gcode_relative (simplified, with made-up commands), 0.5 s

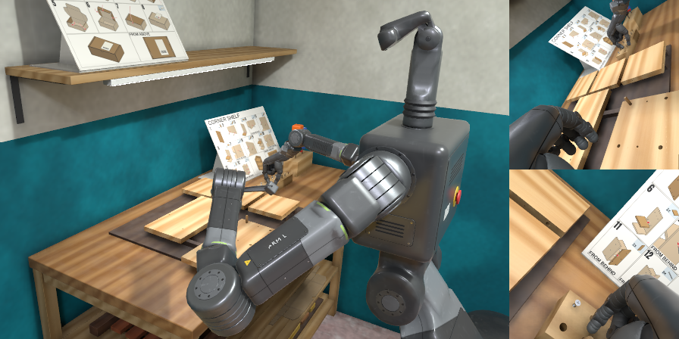R 626 -471 52, 0 0 -100, 100 6 0, 8, tips 15 30 124, 15 63 125, 6 44 74, -10 40 66, -22 39 60. L 421 90 163, 16 -20 -97, -60 76 -26, 70, tips 15 -4 124, 21 -89 125, 4 -89 125, -13 -90 121, -28 -92 108. Base. Camera -202 961 689, 51 -79 -34, -84 -55 3

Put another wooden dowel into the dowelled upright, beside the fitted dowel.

T1 G91 G1 X0.0 Y0.0 Z0.0 A0.0 B0.0 C0.0 S0.0
T1 M100 (thumb) 0.1 7.6 0.0
T1 M100 (index) 1.4 -9.4 0.2
T2 G91 G1 X0.0 Y0.0 Z0.0 A0.0 B0.0 C0.0 S69.2
